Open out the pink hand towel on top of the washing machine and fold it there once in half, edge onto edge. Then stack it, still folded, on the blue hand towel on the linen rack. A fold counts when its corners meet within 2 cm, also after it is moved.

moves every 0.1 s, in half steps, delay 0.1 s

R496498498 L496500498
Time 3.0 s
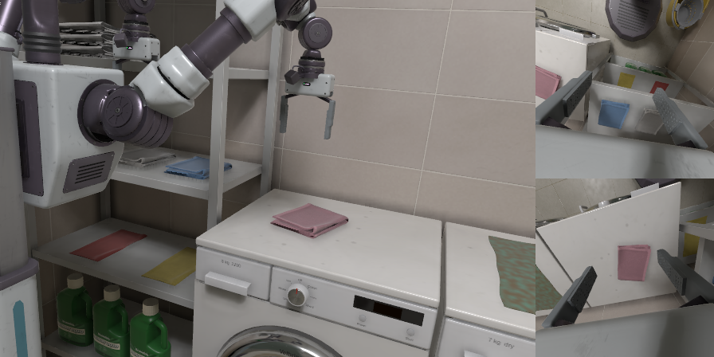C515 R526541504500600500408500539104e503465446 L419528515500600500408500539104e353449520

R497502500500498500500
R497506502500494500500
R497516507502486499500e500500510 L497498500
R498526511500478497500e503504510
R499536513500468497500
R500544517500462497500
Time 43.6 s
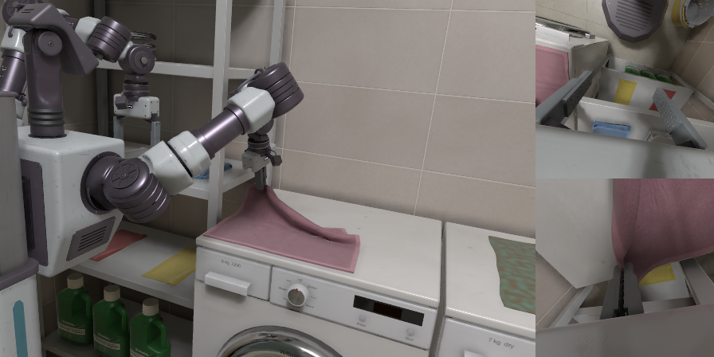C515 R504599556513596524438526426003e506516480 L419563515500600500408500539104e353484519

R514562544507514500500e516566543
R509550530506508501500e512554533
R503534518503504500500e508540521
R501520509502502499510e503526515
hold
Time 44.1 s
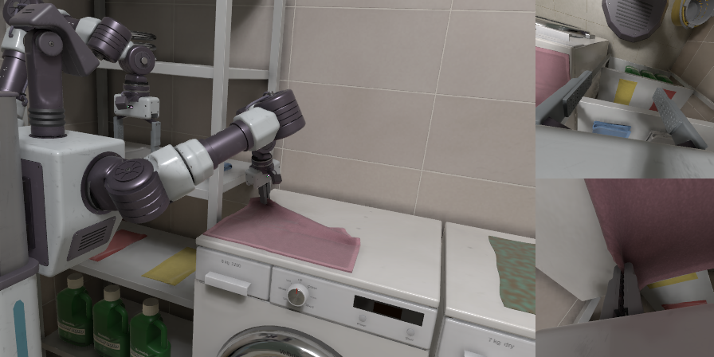C515 R507610563514596526433528431006e508528487 L419563515500600500408500539104e353484519

R497498500500500500521
R497492500
R496490498500500500521
R496492498
R495492496
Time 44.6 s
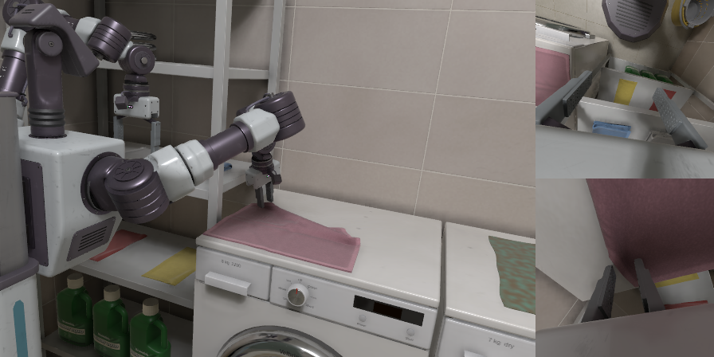C515 R507609563514596526433528432040e508528487 L419563515500600500408500539104e353484519

hold
hold
hold
R500488497503498498500
R505478494507494495500
R514462488507488493500
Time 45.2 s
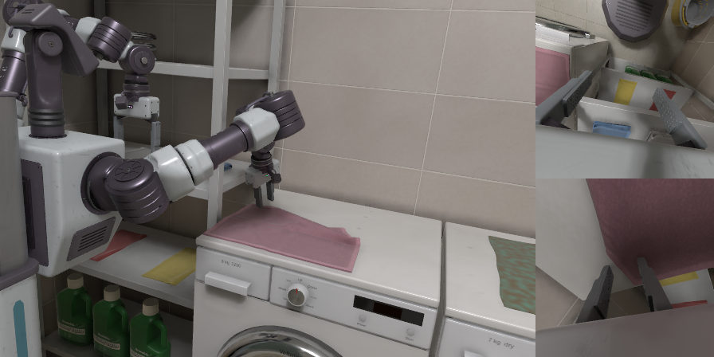C515 R507608563514595527434529431041e509526485 L419563515500600500408500539104e353484519

R525454480506482491500
R538448471503476490500
R549448462499470491500
R559456455494464492500
R563464450490462493500
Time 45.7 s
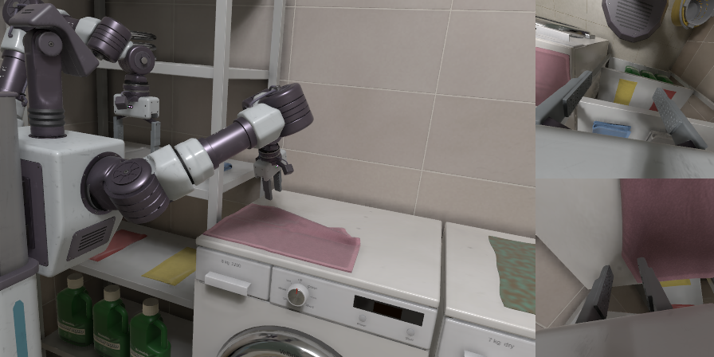C515 R515597557515593532450535421041e513522473 L419563515500600500408500539104e353484519

R566476448485462493500
R563484448483462493500
R562492449483462493500
R561496451485462493500
R563498450485462493500
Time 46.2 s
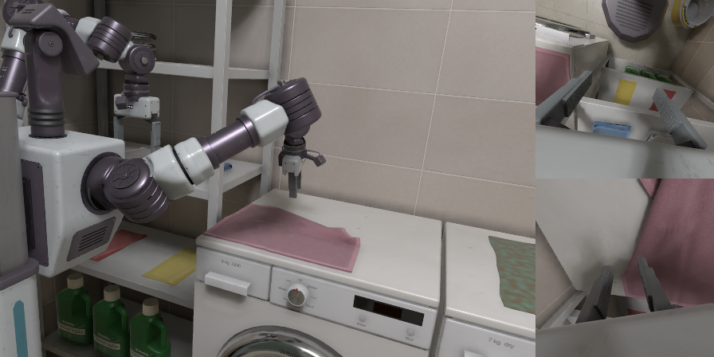C515 R531593545511596525479527406041e514519467 L419563515500600500408500539104e353484519

R563498450485462493500
R563502450483462493500
R561508451483462493500
R561514451483462493500
R561518451485462493500
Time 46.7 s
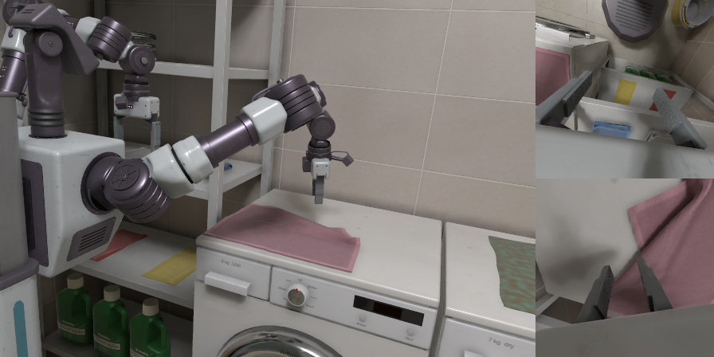C515 R545594534509598516507516402041e514518466 L419563515500600500408500539104e353484519

R555520456487466495500
R548518461489470495500
R534514471490478497500
R520508480493486497500
R507504490
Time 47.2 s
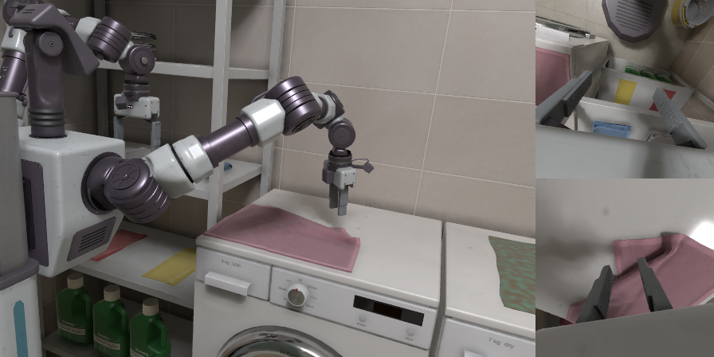C515 R558599524509599508534504406041e513520470 L419563515500600500408500539104e353484519

hold
R498498497
hold
hold
R497498500
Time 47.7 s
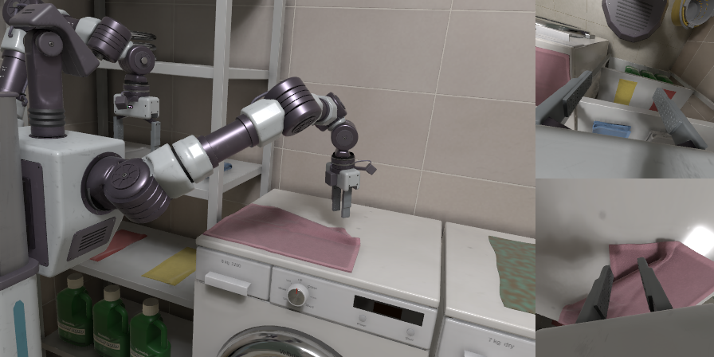C515 R559600524510599507536503407041e514520469 L419563515500600500408500539104e352484519

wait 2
R498504501498504501500
R501512504498510504500
R506526508494518509500
R508534511494526512500
R506540513494526512500
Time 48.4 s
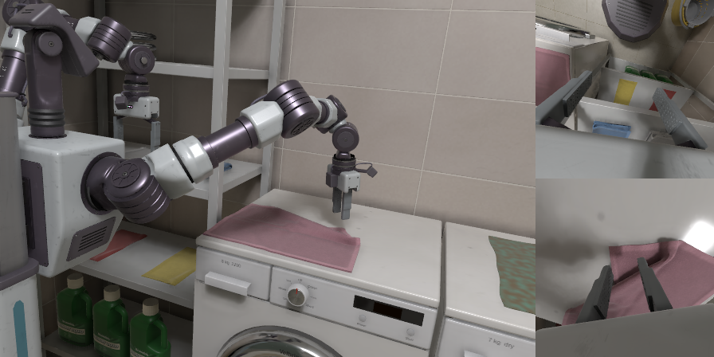C515 R560603525506600504528502404041e512525478 L419563515500600500408500539104e353484519

R501538509494522509500
R500534503496514505500
R497528500500508503500
R496522498
R496514498500500500486
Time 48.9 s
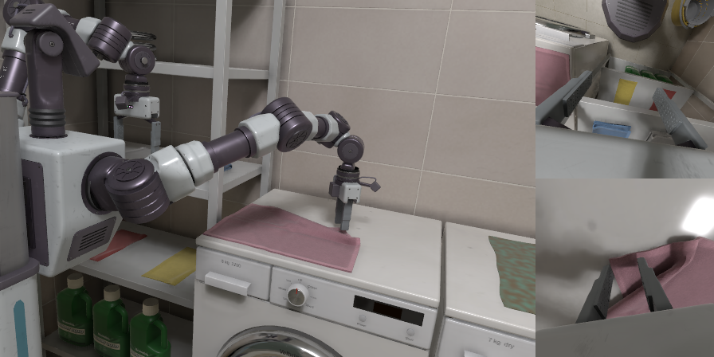C515 R561612527500600501515501401041e512533485 L419563515500600500408500539104e352484519

R497510500
R497506500500500500473
R496504498
R498504497500500500490
R496504498500500500491
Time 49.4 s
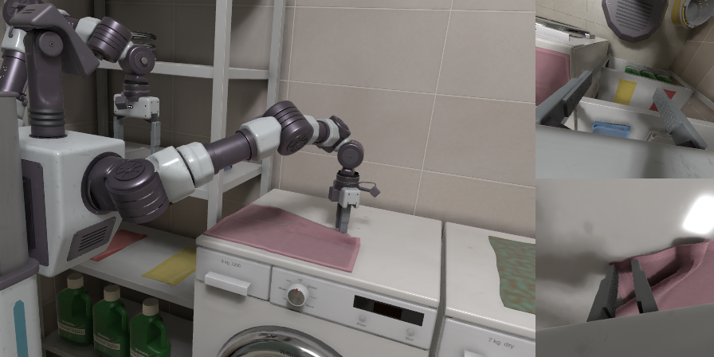C515 R561614527500600500515500401014e513534485 L419563515500600500408500539104e352484519

R496504498500500500485
hold
hold
hold
hold
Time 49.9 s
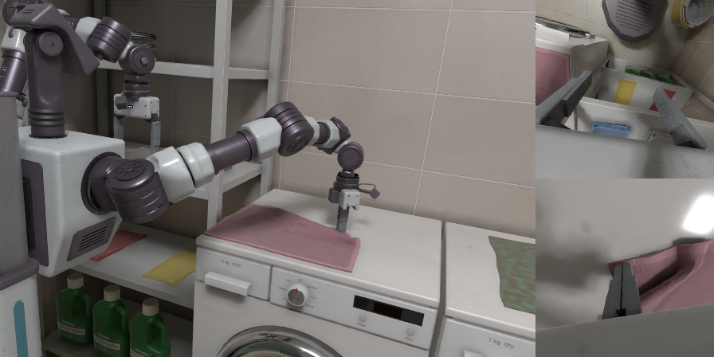C515 R561615527500600500515500401000e513534485 L419563515500600500408500539104e352484519

hold
hold
R497492500
R497486500500500500512
R496482498
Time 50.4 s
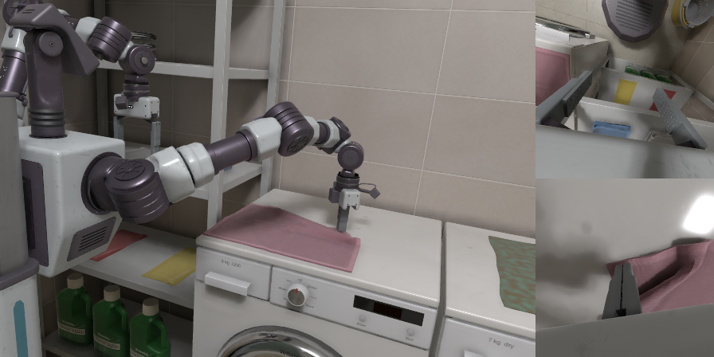C515 R561614527500600500515500401000e512534485 L419563515500600500408500539104e353484519

R498482497500500500526
R498484497
R498488497500500500526
R498490497
R498492497499500498512
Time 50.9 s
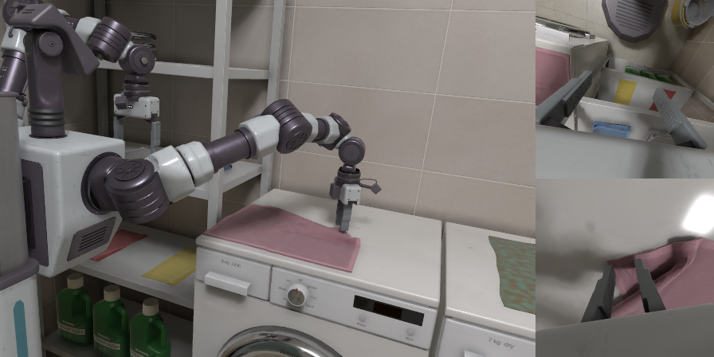C515 R562611527499600500515500401040e512533486 L419563515500600500408500539104e352484519

R496500498
R496508498
R496514498
R498514497502500499489
R496510498
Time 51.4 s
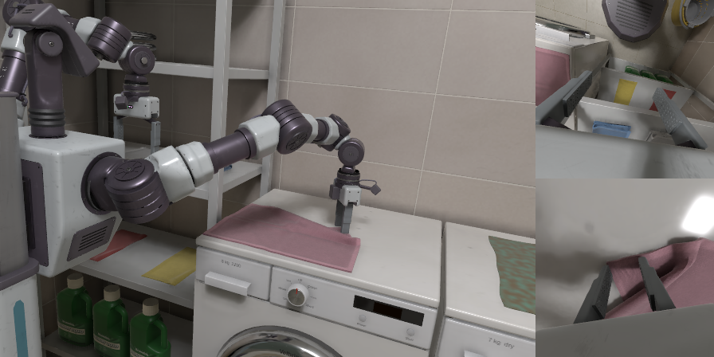C515 R562613527500600500515500401043e512534485 L419563515500600500408500539104e353484519

R496506498500500500490
R496504498500500500490
R496504498500500500490
R496504498500500500490
R497504500500500500490
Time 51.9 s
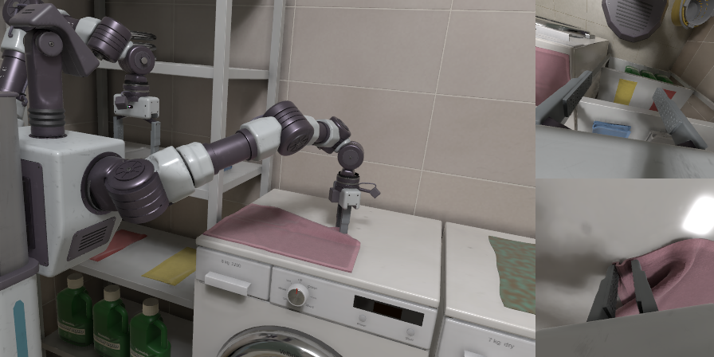C515 R561615526500600500515500401019e513534485 L419563515500600500408500539104e353484519

R497504500500500500491
R497504500500500500493
R496502498500500500495
hold
hold
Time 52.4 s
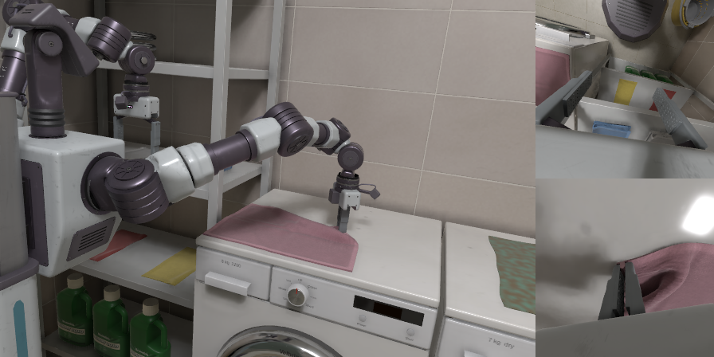C515 R562616526500600500515500401005e513535485 L419563515500600500408500539104e353484519

R500496500503502498500
R504490502505506494500
R512482506510510490500
R517474507511516487500
R524468510514522485500
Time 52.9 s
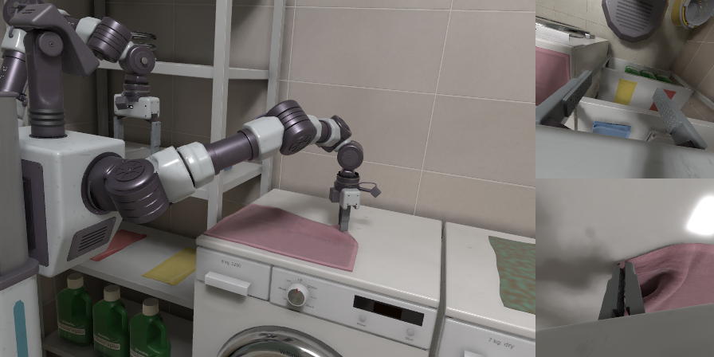C515 R564613528506600505509504401005e515532480 L419563515500600500408500539104e353484519

R527468507516526484500
R533476506517530486500
R536484499514534488500
R540494494511536492500
R541500488513536494500
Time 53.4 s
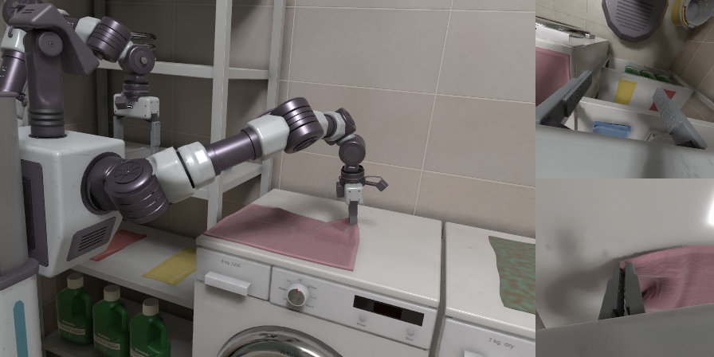C515 R572609529518598513485516402005e517531474 L419563515500600500408500539104e352484519

R538504485511532495500
R533504484509528496500
R522502487506520498500
R515502490504514499510
R507498493502508499508
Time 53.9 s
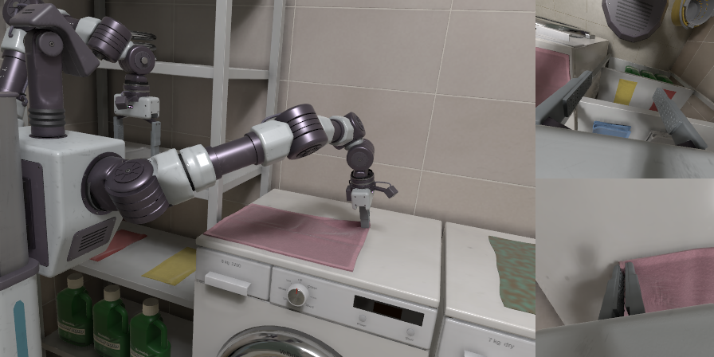C515 R580610526523596515466522409008e519534471 L419563515500600500408500539104e352484519

R501494494500504500519
R496492498500500500500
R494490499500500500527
R495490496
R495492496
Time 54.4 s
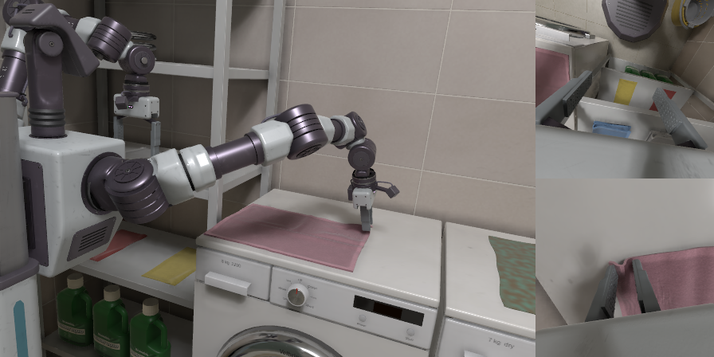C515 R580609525523596515464522409035e519533471 L419563515500600500408500539104e352484519

hold
R496496498
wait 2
R495488496500496500500
R493476490500490500500
R487464482497482500500
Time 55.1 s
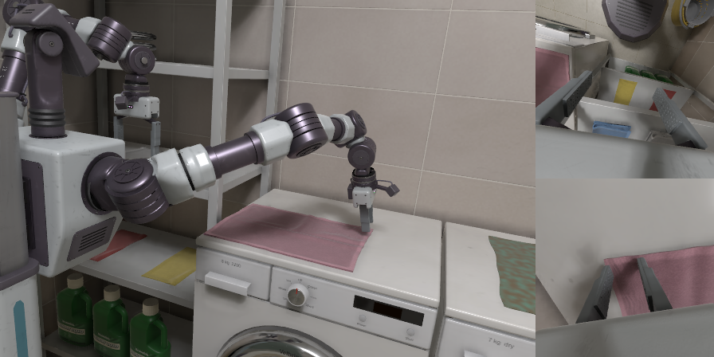C515 R580607525523596515465522409040e519532470 L419563515500600500408500539104e352484519

R483458473496476501500
R478456462494470502500
R475456454494466502500
R473462448491462501500
R472470446491460501500
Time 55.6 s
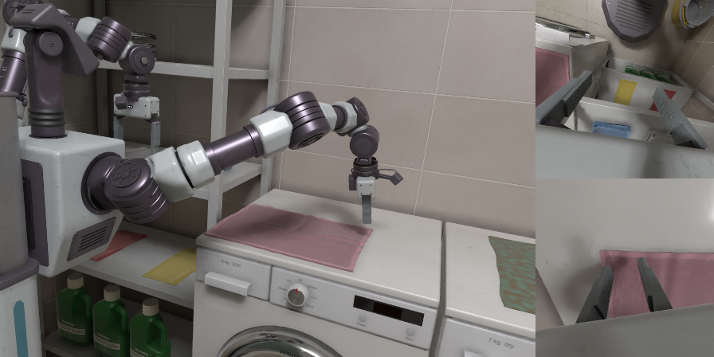C515 R576598517519597516487518403040e519524461 L419563515500600500408500539104e352484519

R472476446491460501500
R470482448492460503500
R473486448492462503500e494478460
R471492449491462501500
R474494450491462501500
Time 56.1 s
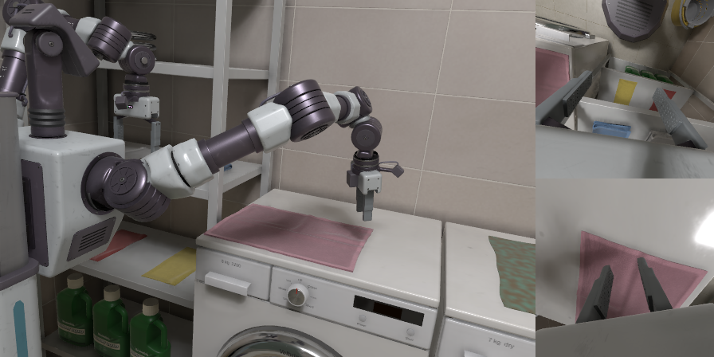C515 R570594505512598514519512403040e518518449 L419563515500600500408500539104e352484520

R472498451492460503500
R474498450492460503500
R474498450493460500500
R473498448493460500500e488480469
R473498448491462501500
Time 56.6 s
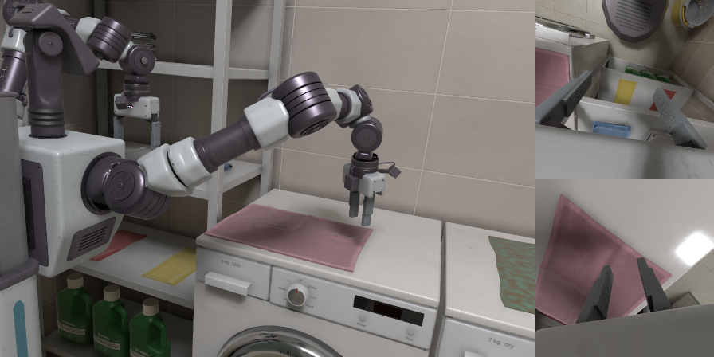C515 R564593493507599512550506414040e517516439 L419563515500600500408500539104e353484520

R471500449491462501500
R472502451492462503500
R474508450492460503500
R474512450492460503500
R474516450491460501500
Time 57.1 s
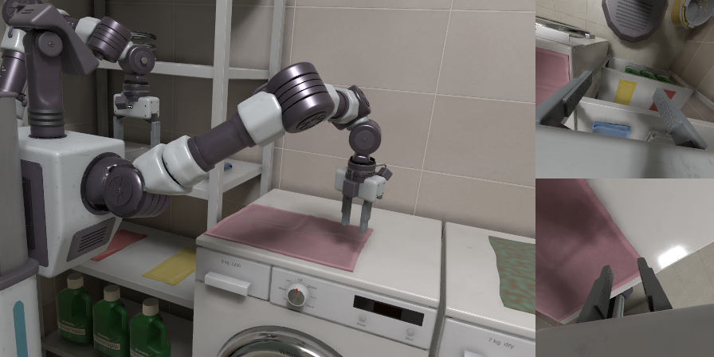C515 R559595481503600507575503434040e514513431 L419563515500600500408500539104e353484519

R472518451491462501500
R476516456493466500500
R481514462494472502500
R485510472496478501500
R489506481496486501500
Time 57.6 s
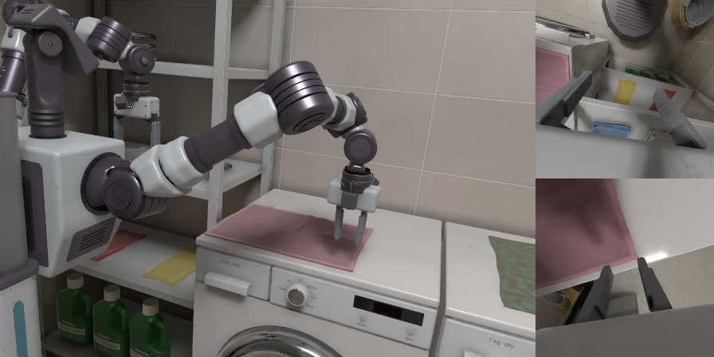C515 R554599471500600501590500457040e513513425 L419563515500600500408500539104e352484519

R493502490
R497498495500498500500
hold
hold
hold
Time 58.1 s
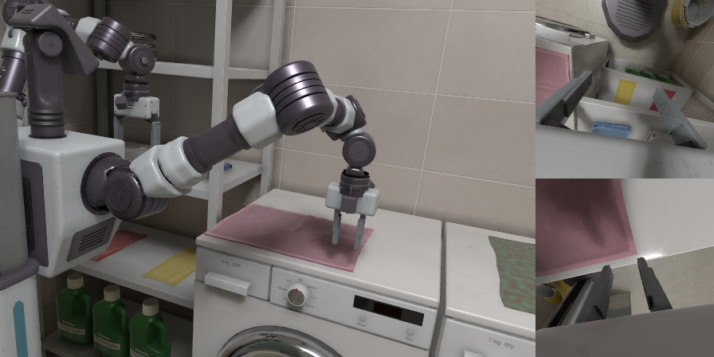C515 R553600469500600501592500462040e513513424 L419563515500600500408500539104e352484520

R500512503
R501530504
R502548506
R503556508
R502550506
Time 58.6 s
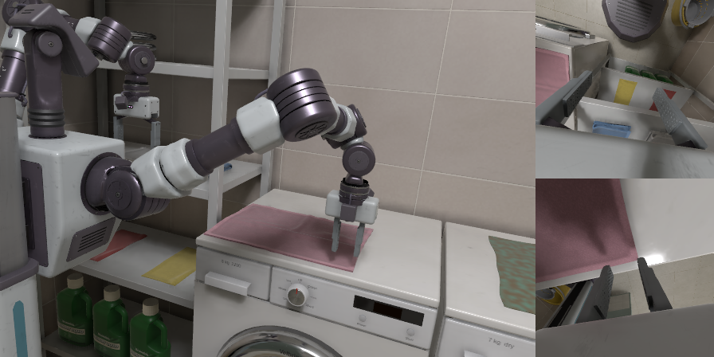C515 R554608471500600500592500462040e516517425 L419563515500600500408500539104e353484519

R500538503
R497522500
R496514498500500500488
R496508498
R497506500500500500490
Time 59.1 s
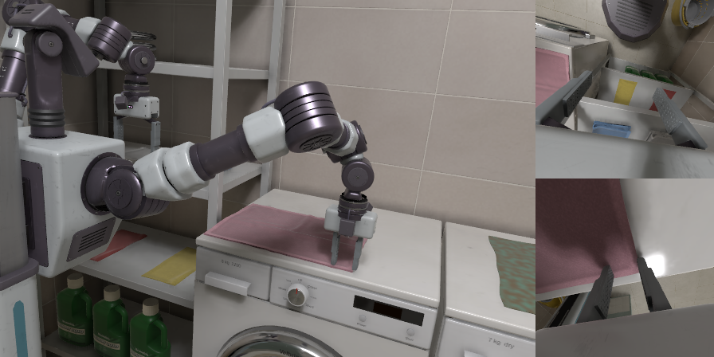C515 R554614471500600500592500462033e518521425 L419563515500600500408500539104e352484519

R497506500500500500490
R499506498500500500490
R499508498500500500490
R499508498500500500490
R499506498500500500491
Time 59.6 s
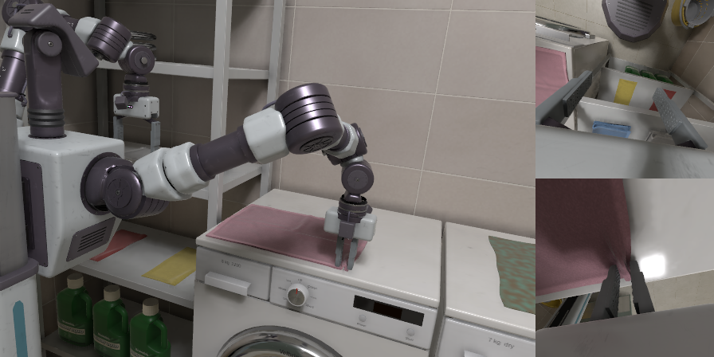C515 R554615471500600500592501462014e518521425 L419563515500600500408500539104e353484519

R499504498500500500493
R499504498500500497495
hold
R497502500500500500500
hold
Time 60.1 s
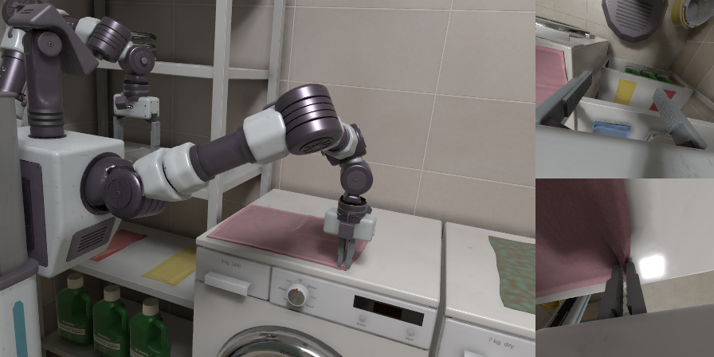C515 R554616471500600501592500462008e518521425 L419563515500600500408500539104e353484519

hold
hold
R494492502500500497500
R489480505503500493500
R479458515505500489500
R469438522505500487500
